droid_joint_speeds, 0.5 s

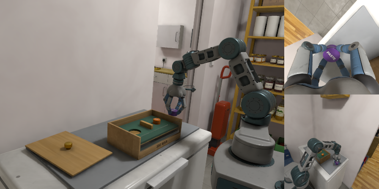R joints 87 -74 27 94 4 54 -95, 490 -284 78, 8 -6 -99, 21 98 -4, 48, tips 0 -34 157, 33 0 157, 0 33 157, -34 0 157. Torso joints 573. Base. Camera 76 836 465, 48 -84 -25, -86 -50 6

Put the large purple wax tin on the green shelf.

[-0.03, -0.43, -0.57, 0.33, 0.23, -0.12, 0.15, 0.79, 0.000, 0.000, 0.000, 0.000, 0.000, 0.000, 0.000, 0.000, 0.000, 0.000, 0.000, 0.000, 0.000, 0.000, 0.000, 0.000]
